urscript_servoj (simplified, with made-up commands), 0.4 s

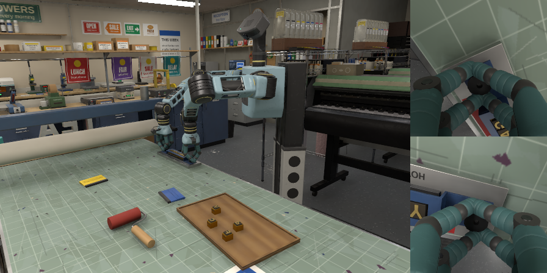R joints 93 19 -121 72 103 -62 86, 541 -114 36, 0 0 -100, 80 -60 0, 0, tips 19 -6 131, 19 -1 127, -19 7 129, -19 -2 129. L joints 95 28 -120 111 84 -62 -85, 388 80 37, 0 0 -100, 98 21 0, 0, tips 19 -1 128, 19 -9 133, -19 1 128, -19 7 131. Torso joints 726. Base. Camera 318 1440 514, 0 -97 -26, -100 1 -3
right: servoj([1.6226, 0.3231, -2.1175, 1.2480, 1.8022, -1.0874, 1.4991])
right: rq_move(255)
right: set_thumb([0.019, -0.006, 0.131])
right: set_index([0.019, -0.001, 0.127])
right: set_middle([-0.019, 0.007, 0.129])
right: set_ring([-0.019, -0.002, 0.129])
left: servoj([1.6576, 0.4871, -2.0987, 1.9304, 1.4650, -1.0869, -1.4784])
left: rq_move(255)
left: set_thumb([0.019, -0.001, 0.128])
left: set_index([0.019, -0.009, 0.133])
left: set_middle([-0.019, 0.001, 0.128])
left: set_ring([-0.019, 0.007, 0.131])
set_torso([0.726])
set_base([0.000, 0.000, 0.0000])

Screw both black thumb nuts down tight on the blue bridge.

right: servoj([1.6362, 0.3046, -2.1578, 1.2361, 1.8386, -1.0600, 2.4888])
right: set_thumb([0.018, 0.015, 0.119])
right: set_index([0.019, -0.022, 0.113])
right: set_middle([-0.019, -0.018, 0.113])
right: set_ring([-0.019, 0.023, 0.112])
left: servoj([1.6663, 0.4730, -2.1170, 1.9161, 1.4776, -1.0708, -2.4768])
left: rq_move(254)
left: set_thumb([0.018, -0.015, 0.119])
left: set_index([0.019, 0.026, 0.109])
left: set_middle([-0.019, 0.023, 0.112])
left: set_ring([-0.019, -0.023, 0.111])
set_torso([0.729])
